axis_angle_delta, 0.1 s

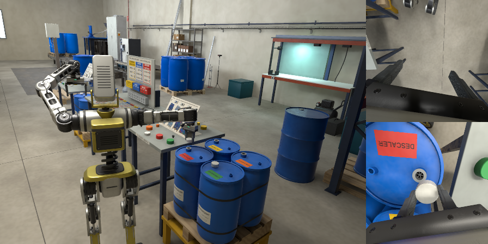R 164 -597 82, 0 0 -100, 83 56 0, 49. L 469 168 386, 0 0 -100, 0 100 0, 110. Base. Camera -1437 80 804, 88 -34 -32, -35 -94 4

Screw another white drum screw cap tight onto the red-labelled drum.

right position: -1.4 -0.3 0.0; rotation: 0.00 -0.03 1.00 7.3; gripper: 3.6
left position: 0.0 0.0 0.0
base: 0.0 0.0 0.0
